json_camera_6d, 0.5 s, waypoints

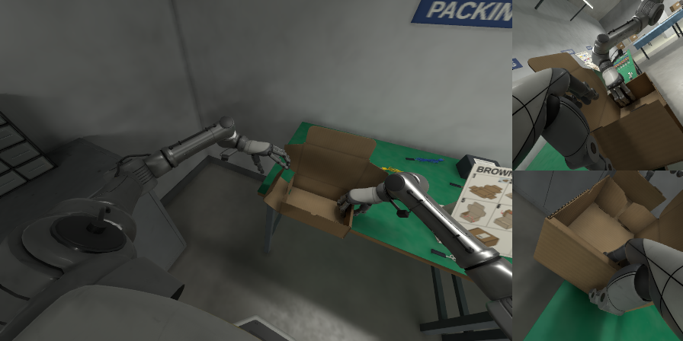R 379 174 739, 5 72 69, -90 -26 34, 4, tips 19 54 131, 31 74 134, 6 73 131, -12 79 134. L 71 -6 752, 53 70 48, -80 23 55, 104, tips 9 10 133, 25 -111 135, 7 -112 135, -11 -113 132. Base. Head 27 45. Camera 1472, 0 -71 -71
{"right": {"position": [0.379, 0.174, 0.739], "rotation": [-0.425, 0.639, -0.641, -0.904, -0.263, 0.337], "gripper": 0.004, "thumb": [0.019, 0.054, 0.131], "index": [0.031, 0.074, 0.134], "middle": [0.006, 0.073, 0.131], "ring": [-0.012, 0.079, 0.134]}, "left": {"position": [0.071, -0.006, 0.752], "rotation": [-0.268, 0.679, -0.684, -0.804, 0.233, 0.547], "gripper": 0.104, "thumb": [0.009, 0.010, 0.133], "index": [0.025, -0.111, 0.135], "middle": [0.007, -0.112, 0.135], "ring": [-0.011, -0.113, 0.132]}, "base": [0.000, 0.000, 0.000], "head": [0.469, 0.781]}

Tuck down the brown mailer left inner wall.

{"right": {"position": [0.379, 0.177, 0.741], "rotation": [-0.426, 0.636, -0.643, -0.904, -0.270, 0.332], "gripper": 0.000, "thumb": [0.024, 0.075, 0.119], "index": [0.028, 0.063, 0.131], "middle": [0.006, 0.063, 0.127], "ring": [-0.012, 0.080, 0.134]}, "left": {"position": [0.086, 0.050, 0.799], "rotation": [-0.310, 0.670, -0.675, -0.690, 0.330, 0.645], "gripper": 0.104, "thumb": [0.009, 0.010, 0.133], "index": [0.025, -0.112, 0.135], "middle": [0.007, -0.113, 0.135], "ring": [-0.011, -0.113, 0.132]}, "base": [0.000, 0.000, 0.000], "head": [0.469, 0.781]}
